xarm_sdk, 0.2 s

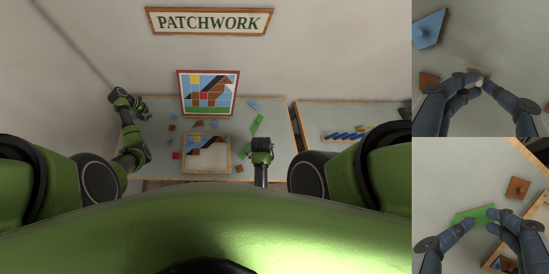R 282 -278 885, -7 10 -99, -57 81 12, 16, tips 0 -17 145, 12 16 147, -12 15 146. L 553 386 865, 0 12 -99, 4 -99 -12, 2, tips 0 11 145, 12 -12 147, -12 -5 145. Base. Head -2 69. Camera 89 -1 1674, 36 -1 -93, -4 -100 0
right.set_servo_cartesian([282.1, -278.5, 885.5, 172.9, -0.2, -144.7])
right.set_gripper_position(105)
right.move_thumb(0.0, -17.1, 145.4)
right.move_index(11.5, 16.1, 146.6)
right.move_middle(-11.5, 15.2, 146.4)
left.set_servo_cartesian([553.4, 386.1, 864.6, -173.2, -0.1, 2.1])
left.set_gripper_position(14)
left.move_thumb(0.0, 10.8, 145.1)
left.move_index(11.5, -11.6, 147.1)
left.move_middle(-11.5, -5.1, 145.4)
base.move(0.0, 0.0, 0.0)
head.move(-2.1, 68.7)

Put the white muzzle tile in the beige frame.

right.set_servo_cartesian([282.1, -278.8, 885.3, 172.9, -0.2, -144.7])
right.set_gripper_position(106)
right.move_thumb(0.0, -17.0, 145.4)
right.move_index(11.5, 16.7, 146.7)
right.move_middle(-11.5, 14.7, 145.9)
left.set_servo_cartesian([539.3, 349.6, 874.1, -173.2, 0.1, 2.1])
left.set_gripper_position(0)
left.move_thumb(0.0, 8.6, 144.2)
left.move_index(11.5, -7.7, 146.0)
left.move_middle(-11.5, -4.9, 145.2)
base.move(0.1, 0.0, 0.0)
